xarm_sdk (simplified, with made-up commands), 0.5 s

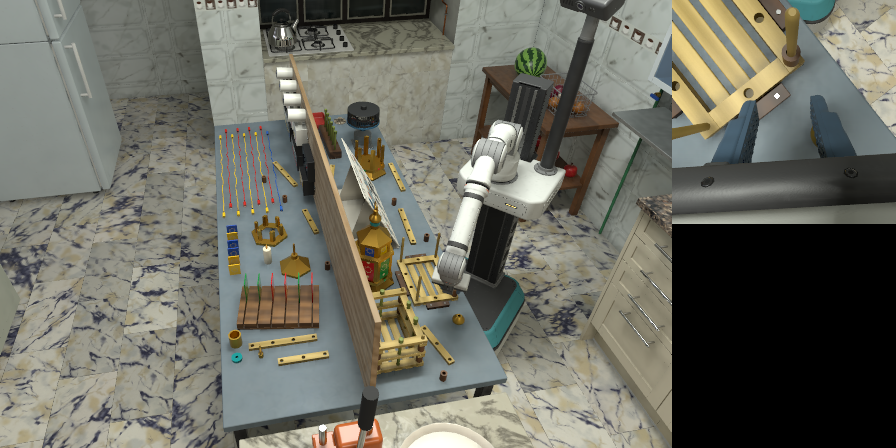R 644 101 113, -46 -10 -88, -22 97 1, 42. Base. Camera 1823 480 1369, -62 -45 -64, -58 81 0
arm.set_servo_cartesian([643.8, 101.1, 113.5, 179.4, -28.1, -166.7])
arm.set_gripper_position(324)
base.move(0.0, 0.0, 0.0)

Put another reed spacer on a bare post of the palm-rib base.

arm.set_servo_cartesian([702.1, 123.0, 118.6, 179.5, -30.1, -121.8])
base.move(0.1, 0.0, 0.0)
